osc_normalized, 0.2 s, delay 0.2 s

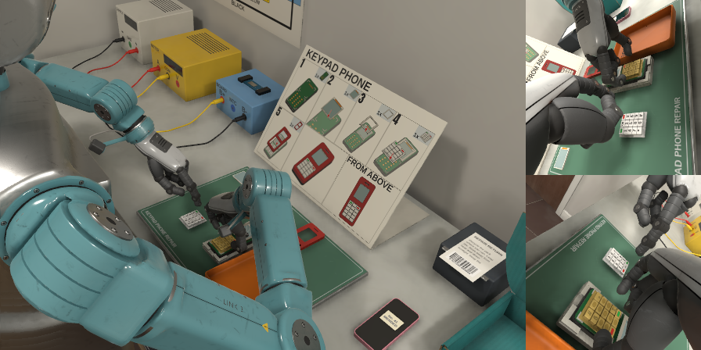R 388 6 43, 0 0 -100, 0 100 0, 32, tips 15 15 108, 16 79 109, 6 44 74. L 348 150 79, 2 -3 -100, -62 78 -4, 0, tips 33 -77 95, 29 -110 121, 5 -40 64. Base. Camera -11 -621 789, 48 62 -62, 81 -59 4

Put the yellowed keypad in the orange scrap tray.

[-0.001, 0.000, -0.049, -0.004, 0.009, 0.000, 0.49, 0.003, 0.026, -0.009, 0.004, -0.025, -0.003, 0.000, 0.000, 0.000, 0.000, 0.000, 0.000, 0.000, 0.000, 0.000, 1.00, 0.000, 0.000, 0.000, 0.000, 0.000, 0.000, 0.000, 0.000, 0.000, 0.000, 0.000, 0.000]
